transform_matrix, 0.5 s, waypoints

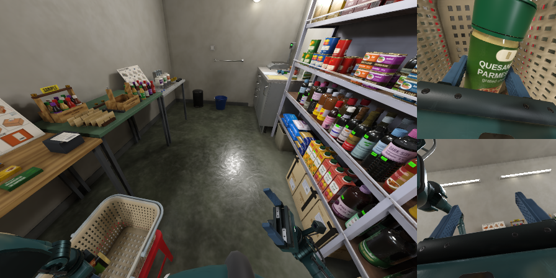R 358 -116 906, 12 65 75, 99 -17 -1, 100. L 173 480 574, 0 -1 -100, 27 96 -1, 65. Base. Head 10 35. Camera 116 16 1299, 81 14 -57, 17 -98 0
right matrix: -0.117 0.986 0.119 0.358 -0.737 -0.167 0.655 -0.116 0.665 -0.011 0.746 0.906; gripper: 0.100
left matrix: -0.961 0.275 0.001 0.173 0.275 0.961 -0.007 0.480 -0.003 -0.007 -1.000 0.574; gripper: 0.065
base: 0.000 0.000 0.000
head: 0.175 0.611

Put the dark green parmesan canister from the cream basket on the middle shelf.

right matrix: -0.124 0.984 0.125 0.358 -0.736 -0.176 0.654 -0.116 0.665 -0.011 0.747 0.923
left matrix: -0.965 0.263 0.000 0.173 0.263 0.965 -0.004 0.480 -0.001 -0.004 -1.000 0.591; gripper: 0.056
base: 0.000 0.000 0.001
